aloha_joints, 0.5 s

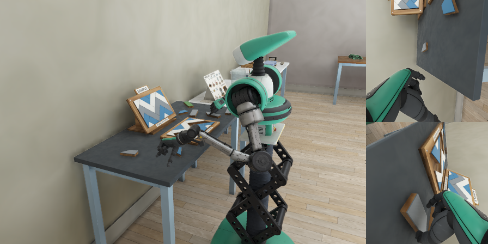R joints 9 63 -6 61 119 -60 -138, 486 -553 32, 65 -13 -75, 20 98 0, 39, tips 15 9 124, 15 84 125, 7 43 74, -10 40 66, -21 39 60. L joints -27 18 35 137 33 -64 -53, 360 436 112, 33 55 -76, -86 51 0, 72, tips 15 12 123, 15 -105 124, 6 -43 74, -10 -40 66, -22 -39 60. Torso joints 325. Base. Camera -317 1500 773, 44 -83 -35, -89 -46 -3
[-0.463, 0.319, 0.608, 2.399, 0.582, -1.112, -0.933, 0.75, 0.015, 0.012, 0.123, 0.015, -0.105, 0.124, 0.006, -0.043, 0.074, -0.010, -0.040, 0.066, -0.022, -0.039, 0.060, 0.161, 1.098, -0.099, 1.064, 2.085, -1.046, -2.400, 0.41, 0.015, 0.009, 0.124, 0.015, 0.084, 0.125, 0.007, 0.043, 0.074, -0.010, 0.040, 0.066, -0.021, 0.039, 0.060, 0.325, 0.000, 0.000, 0.000]

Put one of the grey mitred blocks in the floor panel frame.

[-0.463, 0.319, 0.607, 2.399, 0.581, -1.113, -0.932, 0.75, 0.015, 0.012, 0.123, 0.015, -0.106, 0.124, 0.006, -0.043, 0.074, -0.010, -0.040, 0.066, -0.021, -0.039, 0.060, 0.180, 1.074, -0.110, 1.031, 2.072, -1.050, -2.425, 0.14, 0.016, 0.027, 0.123, 0.016, 0.064, 0.123, 0.007, 0.043, 0.072, -0.010, 0.040, 0.064, -0.021, 0.039, 0.058, 0.325, 0.000, 0.000, 0.000]
